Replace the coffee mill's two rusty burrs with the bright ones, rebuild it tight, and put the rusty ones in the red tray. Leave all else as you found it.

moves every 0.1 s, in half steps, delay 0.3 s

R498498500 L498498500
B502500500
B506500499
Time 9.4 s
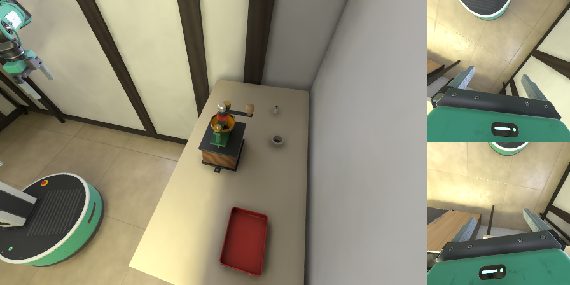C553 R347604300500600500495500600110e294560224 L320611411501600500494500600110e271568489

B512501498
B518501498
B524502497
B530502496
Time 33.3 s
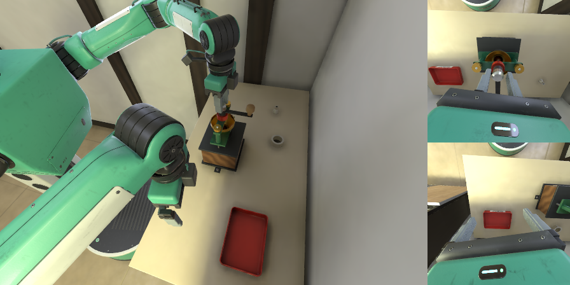C553 R475604291500600500507500600110e413560222 L498605366500600500553500585035e447559443

L498500502498620500500e505514497
L498500502500622500500
L498498502500622500500
L498498502498620500500e505514495
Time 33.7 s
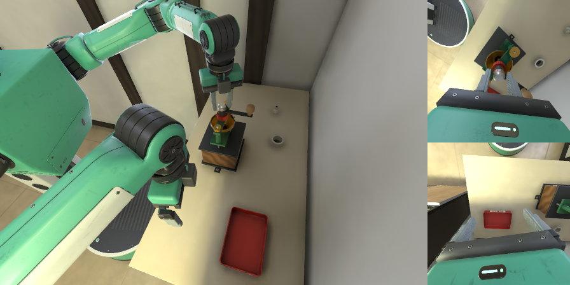C553 R475604291500600500507500600110e413560222 L498605365500600499600500500035e448563443

L498498502498620500500
L498498502498622498500e505510495
L498498500498622500500
L498498502498622500500e505512495
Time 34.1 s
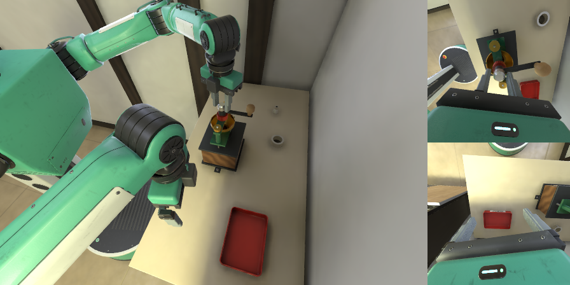C553 R475604291500600500507500600110e413560222 L499605366499600500571500430035e449566442

L498500502500622500500
L498498502498622498500e503508496
L498498502498612500500
L497498504500572500500
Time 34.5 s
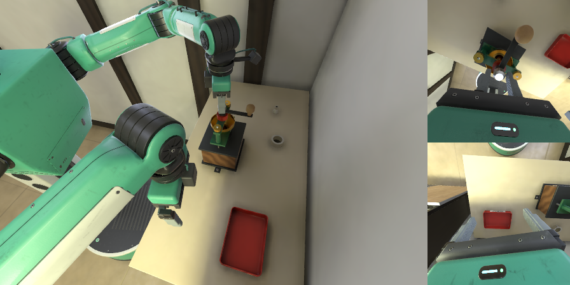C553 R475604291500600500507500600110e413560222 L498605366499600500489500401035e449568442

hold
hold
hold
L498498502500450500464
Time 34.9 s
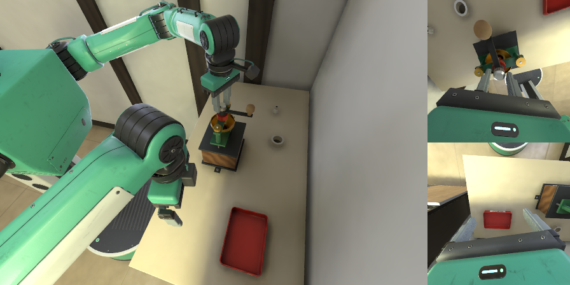C553 R475604291500600500507500600110e413560222 L498605366500600500431500428035e449570442

L498498502500402500500e501494496
L498498502500382500500
L500498502500380500500e498488498
L499498504502378500500
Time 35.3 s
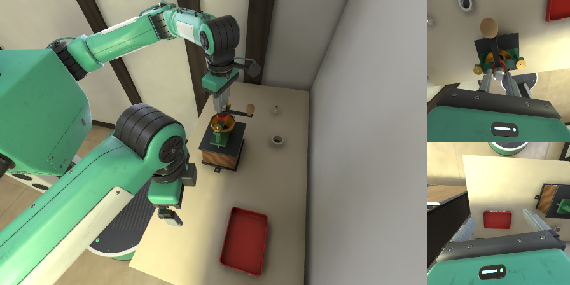C553 R475604291500600500507500600110e413560222 L498605365500600500450500413025e449570442

L499498504502380500500
L499498504502380500500e499488496
L499498506502380500500
L499498506504380501500
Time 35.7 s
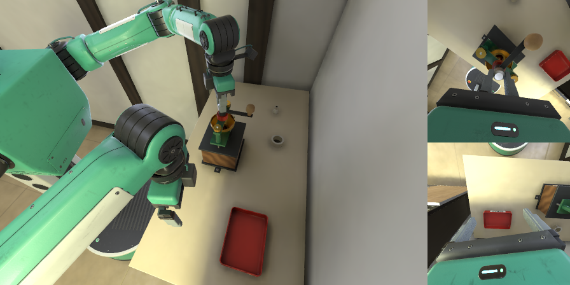C553 R475604291500600500507500600110e413560222 L498605365500600499535499406024e449567442

L499498506504380501500e497486495
L497498508502380502500
L497498508502378502500e499486494
L497498508502378502500e497484495
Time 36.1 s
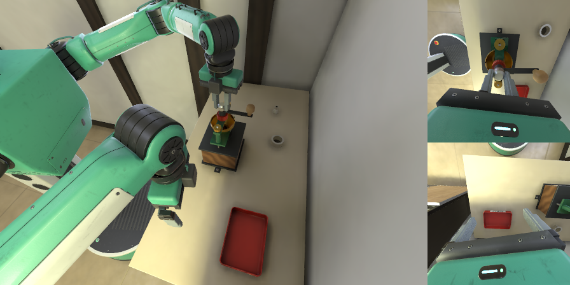C553 R475604291500600500507500600110e413560222 L499605365500600499595499468024e448565443

L495498507502380502500e499486492
L495498507502380502500e499488494
L493498507502380502500e497486495
L493498507502380502500e497486493
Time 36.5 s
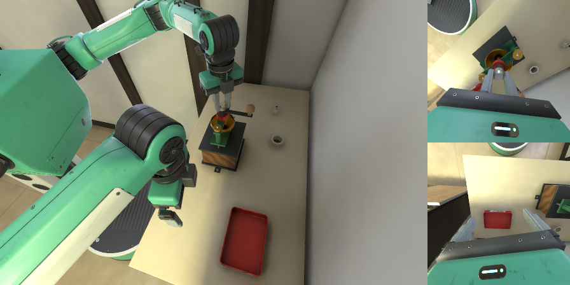C553 R475604291500600500507500600110e413560222 L499605365501600499585500553024e447562443

L493498505502380502500e497486491
L493498505502382502500
L493498505500380502500e497486493
L493498505500380502500
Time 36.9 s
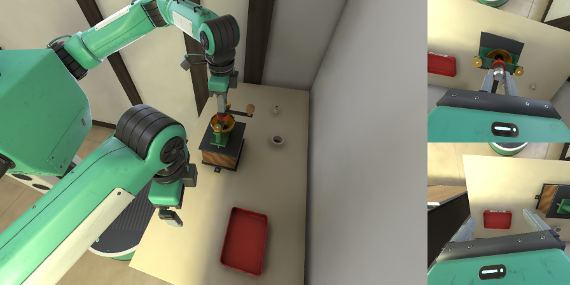C553 R475604291500600500507500600110e413560222 L499604365501600500513500599024e446558442

L493498503502380502500e495482491
L493498503502380502500
L493498503502380502500
L493498503502380502500e494478489
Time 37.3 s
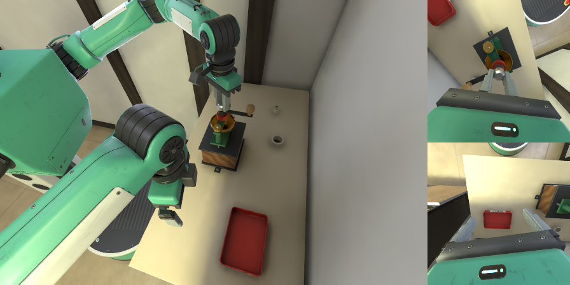C553 R475604291500600500507500600110e413560222 L499604365500600500423501564024e445553442

L496498501502396502511
L496498501502478502500
L498498502500568500500
L498500502500610500500e510524500
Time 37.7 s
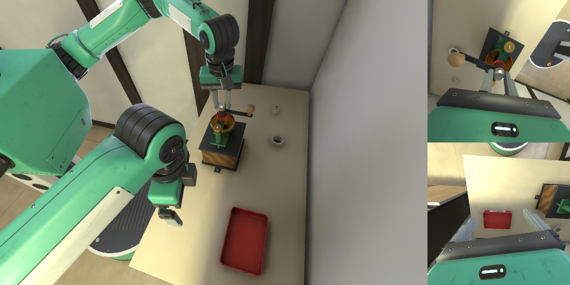C553 R475604291500600500507500600110e413560222 L499604366501600499400501494026e444550441

L498498502500620500500
L498496502500620500500e508520499
L497498504500620500500
L498500502498620500500e508522499
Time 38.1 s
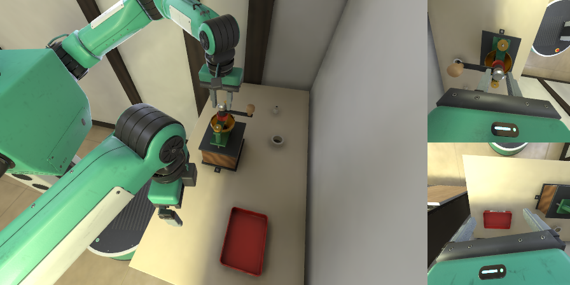C553 R475604291500600500507500600110e413560222 L499604365500600500413500549035e445553442

L498500502498620502500
L498498502500620500500e509522495
L498498502500620500500
L496498501500620500500e507516495
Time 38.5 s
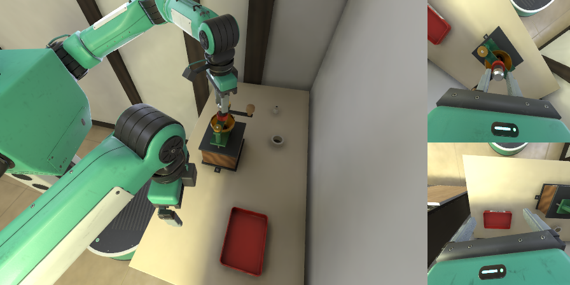C553 R475604291500600500507500600110e413560222 L499604365500600500472500596035e446556442

L498500502498618500500
L498496500498620500500e505514497
L498498502500620500500
L496498499500620500500e505514495
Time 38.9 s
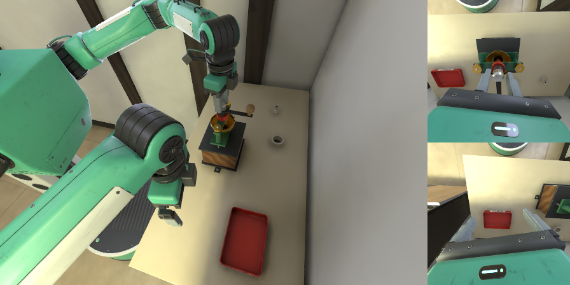C553 R475604291500600500507500600110e413560222 L498604366500600500557500582035e447560443

L498500502498620500500
L498498502498620500500e505514497
L498498502498620500500
L498498500498620500500
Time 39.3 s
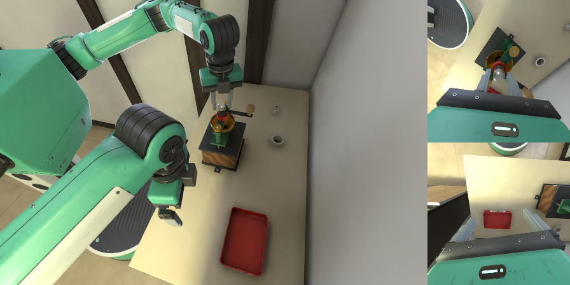C553 R475604291500600500507500600110e413560222 L498604365500600500600500508035e448563442

L498498502500620498500e505512493
L498498502500622498500
L498498502498622500500e503510496
L498500502498620500500
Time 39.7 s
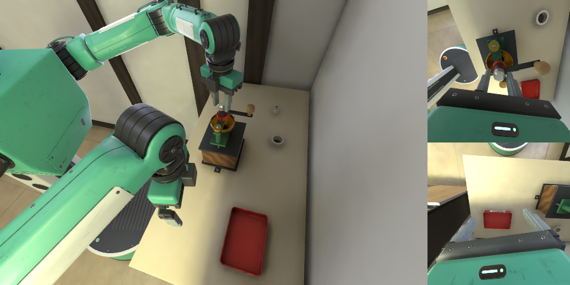C553 R475604291500600500507500600110e413560222 L499604365499600500570500428035e449566442

L498498502498620500500e503508496
L498498502500620500500
L498498502500602500464
L498498502500522500500
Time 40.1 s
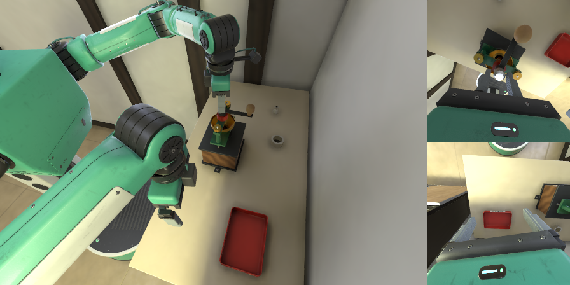C553 R475604291500600500507500600110e413560222 L498604365500600500477500403035e449568442

L498498502500432500500e501496496
L498498502500388500500
L500498502500380498500e498488500
L499498504502380500500
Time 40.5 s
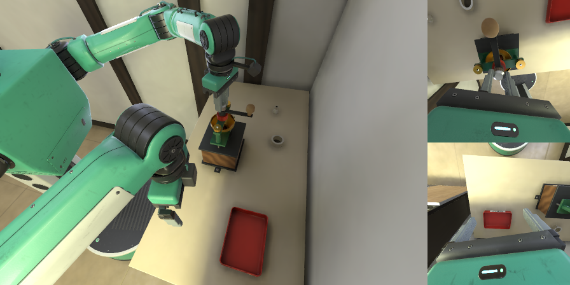C553 R475604291500600500507500600110e413560222 L498604365499600500450500413024e450570442

L499498504502380500500e499488496
L499498504502380500500
L499498506502378500500e499488496
L499498506504380501500
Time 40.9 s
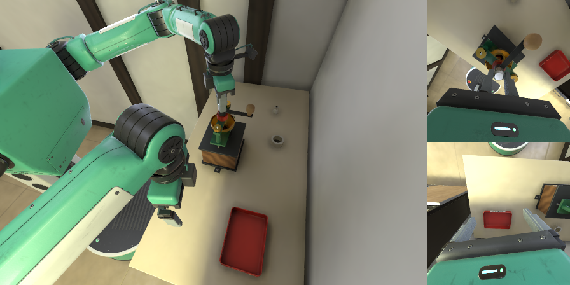C553 R475604291500600500507500600110e413560222 L498604365500600499544499410024e449567442

L497498506504380501500e499486492
L497498506504380503500
L497498508502380502500e496486497
L495498507502380502500e496486497
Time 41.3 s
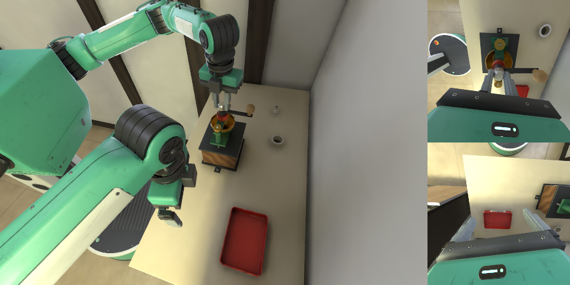C553 R475604291500600500507500600110e413560222 L499604365500600499595499467024e448565443

L495498507502380502500e499488494
L495498507502382502500e499490494
L495498507502380502500e497486493
L493498505502380502500e497486493
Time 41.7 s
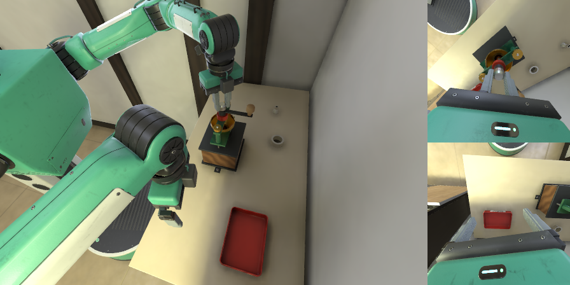C553 R475604291500600500507500600110e413560222 L499604365501600499578500562024e447561443

L493498505502380502500
L493498505502382502500e497486493
L493498505502382502500
L493498503502380500500e495482493
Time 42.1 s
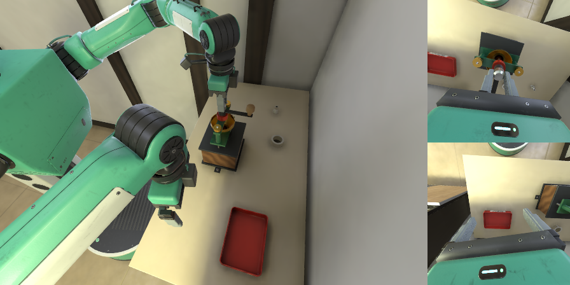C553 R475604291500600500507500600110e413560222 L499604365501600500512500599024e447558442

L493498503502380500500
L493498503500380500500e495480491
L495498503500380502500
L496498501502380502500
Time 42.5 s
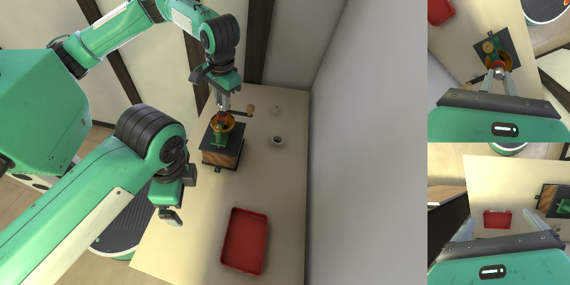C553 R475604291500600500507500600110e413560222 L499604365501600500424500564024e445554442

L496496501502388500500e494478487
L496494501500430500500
L498490502500474500500
hold
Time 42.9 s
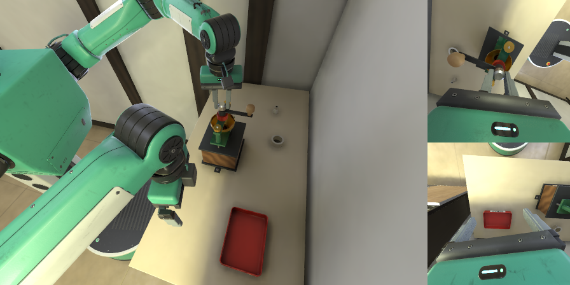C553 R475604291500600500507500600110e413560222 L499604365500600500401500483024e443549441

L498496502
hold
hold
L498482502
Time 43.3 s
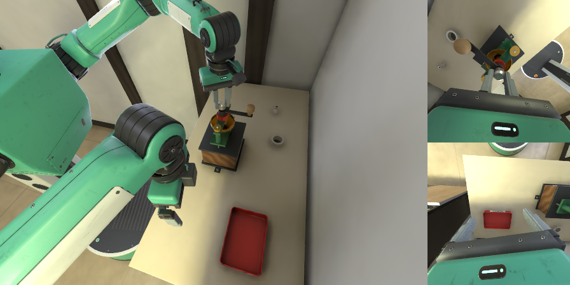C553 R475604291500600500507500600110e413560222 L498603366499600500404499472024e443548440

L497466504500502498500
L496450513500512498500
R497498504500500500460 L493446527500524500500
R503494519500502500460 L489460551500544500500
R510492538500504500460 L486486571498562500500e486510556
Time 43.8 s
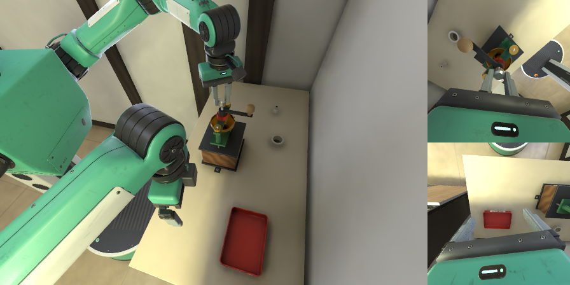C553 R475604291500600500507500600110e413560222 L498597366500600500403500476024e442546441

R520486572498506500468 L486516583498578502500e484524570
R529482602498508500500 L486540581500590502500e488540569
R534480620500510500500 L488568571500598500500e493554564
R536480622500512498500 L488590561500602500500e496564558
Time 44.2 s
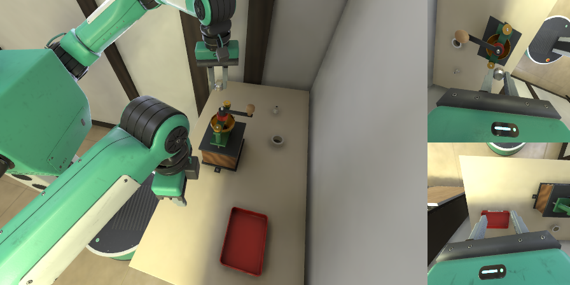C553 R476603296499600500509500600045e416560225 L496593377500600500401500511024e439546449

R536478622500512498500 L487602555500604500500e495566554
R534476621500510498500 L487604555500604500500e491566551
R534478623502510498500 L489604555500606500500e490564545
R536478622502510498500 L489602555498606500500e487560542
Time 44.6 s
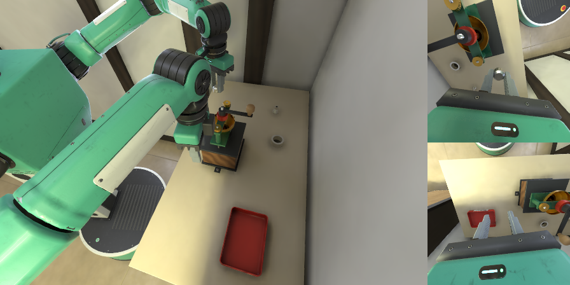C553 R485599321500600500517501599042e428555244 L494609392500600500433500574024e437556463

R535478618500510498500 L489604553498606500500e485562540
R530480607500510498500 L487602553500604500500e484558536
R524488583500508498500 L488592549500596500500e485548528
R517500558500506498500 L489582541500582500500e488542520
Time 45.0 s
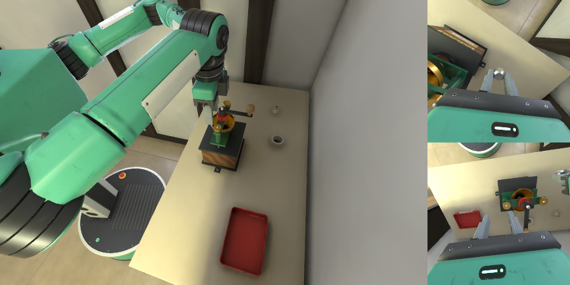C553 R493595348499600500524500597042e437551270 L492632404500600500505500600024e434569475

R509522530 L493576527500560500500e491538515
R504542511 L495570515500538500500e499534504
R500544498 L497556506500518500500e505526497
R499532496 L498540500
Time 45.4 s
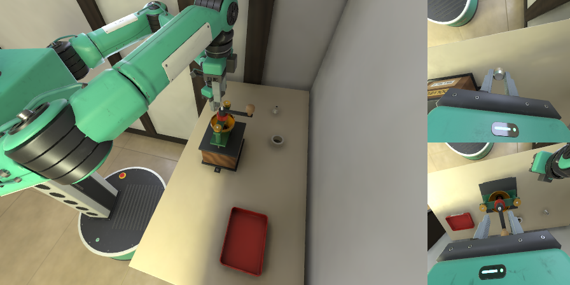C553 R498595365500600500530500595042e440552293 L490654415500600500568501573024e430582482

R496514497 L496526497500500498500
L496518499
L498508500
hold
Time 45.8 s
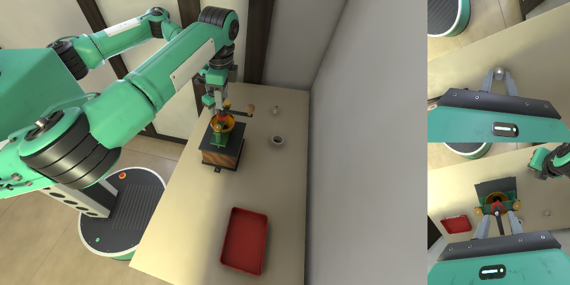C553 R499603366500600500530500596042e442555292 L490665415500600500574500568024e430586482

hold
hold
hold
hold
hold
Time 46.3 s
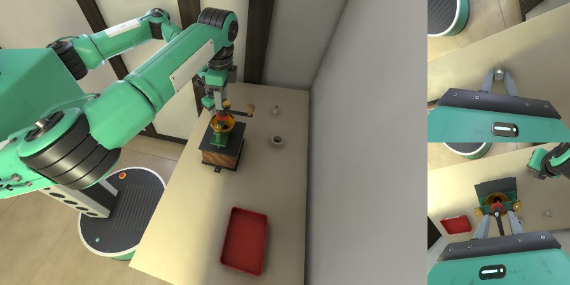C553 R498602366500600500530500596042e442555292 L490665416500600500574500568024e430587482

R497498495
hold
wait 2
R499508494500498500500 L498500498500500500519
R500518490500494500500
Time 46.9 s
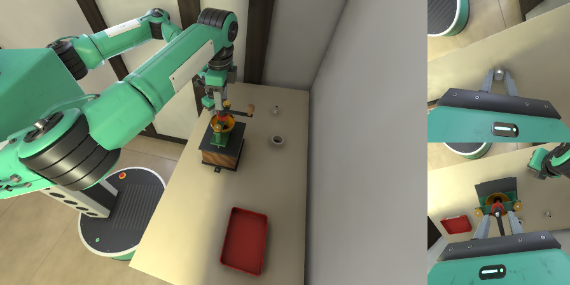C553 R498602365500600500530500596042e442555291 L490665416500600500574500568024e430587482

R500528490 L498498498
R497530493
R497528495
R496520497
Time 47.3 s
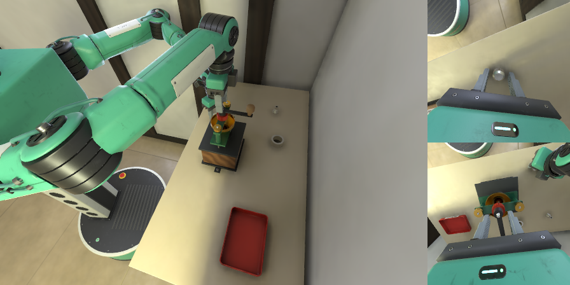C553 R499605364500600500527500596042e442556290 L491666416500600500574500568043e430587482

R498510498
R498502498502498500460
R498500498502498500460
R496500497500500500460
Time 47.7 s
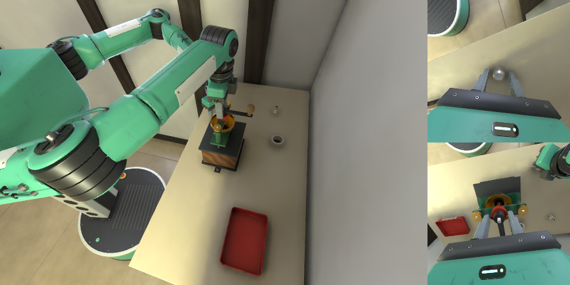C553 R498611364500600500527500596042e443559289 L490666416500600500574500568043e430587482

hold
hold
hold
hold
hold
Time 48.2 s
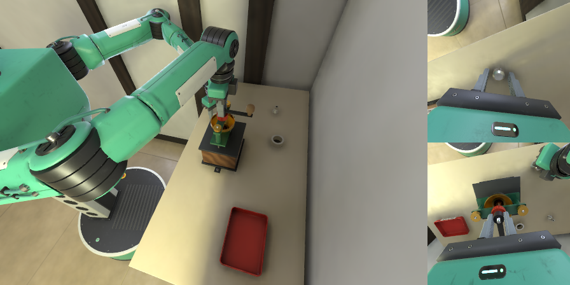C553 R499611364500600500527499596023e443560289 L490666416500600500574500568043e430587482

hold
L499496496
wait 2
L496498497
hold
R496498497 L498498498
R496484497
R496464497 L498494498
R495436495 L496480497
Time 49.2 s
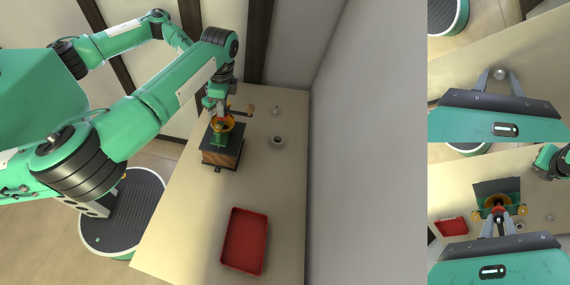C553 R499611364500600500527499596023e443560289 L490666415500600500574500568043e430587482

R495418493 L496460497
R498420487 L499428494500508500500
R501438480500502502500 L502400486500520500510e503458492
R508476467 L506388466500546500500
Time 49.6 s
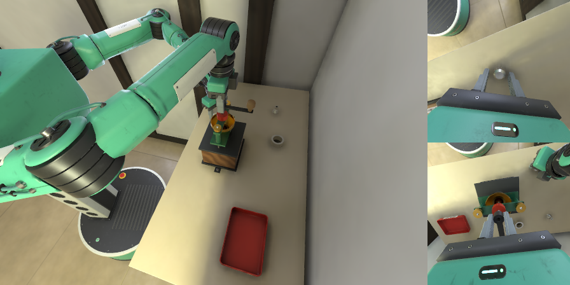C553 R499605364500600500527500596023e442557290 L490664415500600500574500568043e430586482

R512516455502504502500 L507388448500572500500
R514558442501506504500 L509390439500586500500
R515584434501506504500e511542449 L509390437500590500500e530456452
R516600432501506504500e511550447 L509388437500592500500e530452446
